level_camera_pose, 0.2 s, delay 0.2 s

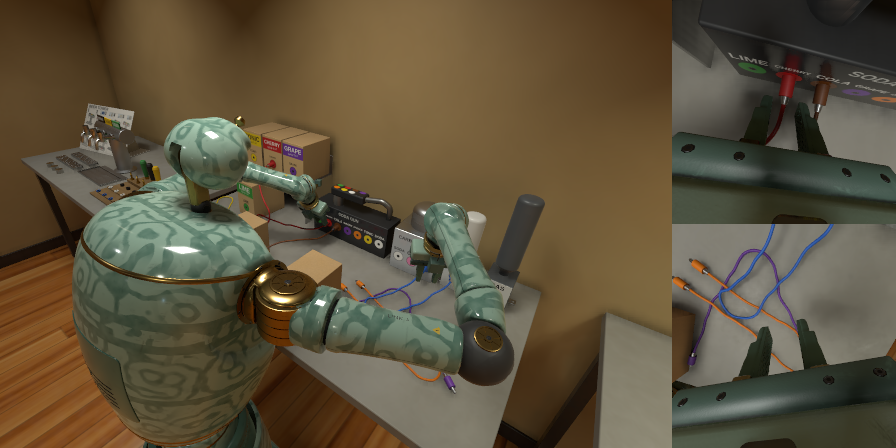R 259 548 666, 4 96 26, 99 -1 -12, 30. L -30 649 1106, 31 85 42, 80 0 -60, 28. Base. Camera 732, 2 51 86, 100 -4 0
R565637417504596526599499488030 L492662527531585542580500440028 B500500500

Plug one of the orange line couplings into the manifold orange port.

R549647433493595529597499525030 L480651518526591533579500438028
